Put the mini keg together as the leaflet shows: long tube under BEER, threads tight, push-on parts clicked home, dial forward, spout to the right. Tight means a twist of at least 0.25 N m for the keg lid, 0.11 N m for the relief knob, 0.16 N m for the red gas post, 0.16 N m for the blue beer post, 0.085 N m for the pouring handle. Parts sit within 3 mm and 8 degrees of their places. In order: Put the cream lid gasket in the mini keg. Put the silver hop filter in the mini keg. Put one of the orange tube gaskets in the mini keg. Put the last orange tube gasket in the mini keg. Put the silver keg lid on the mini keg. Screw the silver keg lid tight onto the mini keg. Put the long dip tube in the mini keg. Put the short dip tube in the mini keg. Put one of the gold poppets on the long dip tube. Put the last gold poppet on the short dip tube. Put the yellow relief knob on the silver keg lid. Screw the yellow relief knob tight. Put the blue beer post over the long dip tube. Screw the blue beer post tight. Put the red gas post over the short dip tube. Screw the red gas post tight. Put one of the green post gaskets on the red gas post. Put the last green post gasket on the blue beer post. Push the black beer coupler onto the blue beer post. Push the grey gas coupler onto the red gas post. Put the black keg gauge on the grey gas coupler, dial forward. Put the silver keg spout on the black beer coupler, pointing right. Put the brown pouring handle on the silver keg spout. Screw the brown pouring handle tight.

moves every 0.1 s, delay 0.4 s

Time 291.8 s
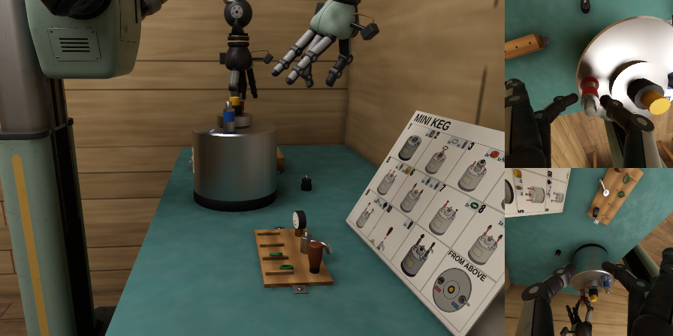C516 R537512453482595525419500442039t500471645i523602629m500527647r477600631e482428401 L493533538500600500493500400033t500526645i523403634m500476646r477400631e474426601

L498499500500451500500
L498500500500451500500
L499500500500451500500i500496496e503504500
L499499500500451500500i500496496
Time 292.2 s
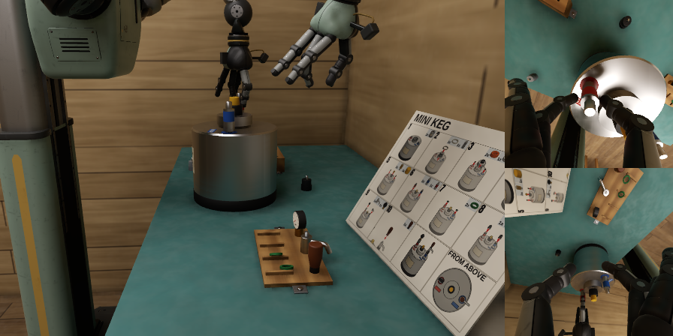C516 R537512453482595525419500442039t500471645i523602629m500527647r477600631e482428401 L493533538500600499563500422033t500526645i523405635m500476646r477398629e475428603

L499499499500451500500t500498500m500501500
L499499499499451500500t500495500m500504500
L500499500499455500500t500495500e501504501
L499499500500472500500t500495500m500504500
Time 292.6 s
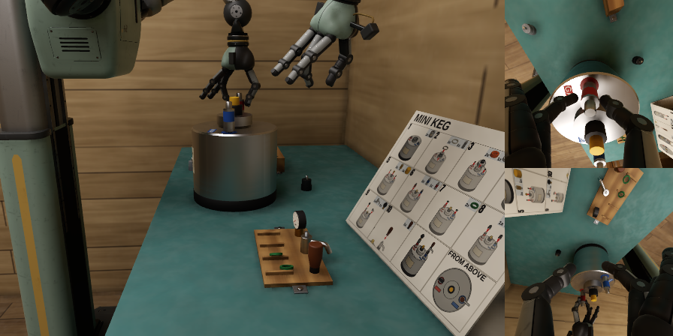C516 R537512453482595525419500442039t500471645i523602629m500527647r477600631e482428401 L493533538500600500599500486033t500526645i523401633m500476646r477398629e476430603

L499499500500491500500t500500499m500504500
Lt500501500m500504501
L499500501500504500500m500501500
L499500501500521500500t500490497i500497498m500513495r500502502
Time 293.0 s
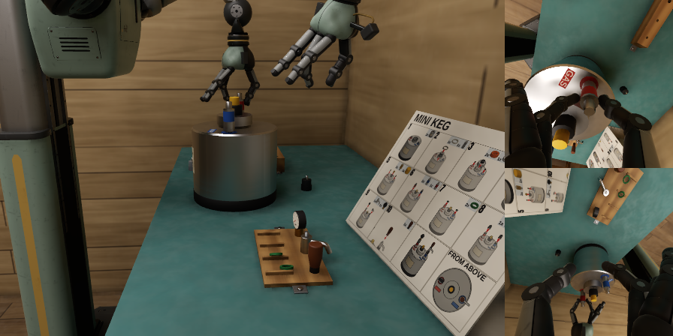C516 R537512453482595525419500442039t500471645i523602629m500527647r477600631e482428401 L493533537500600500589500546025t500522645i523401633m500480646r477398629e476432603

L499500501500539500500t500480493i500501500m500526488r500504504
L499499501500548500500t500474488i500504503m500535480r500506505e498494497
L499499501501549500500i500506505r500506505
L499499501501549499500t500476489i500506505m500535481r500506505
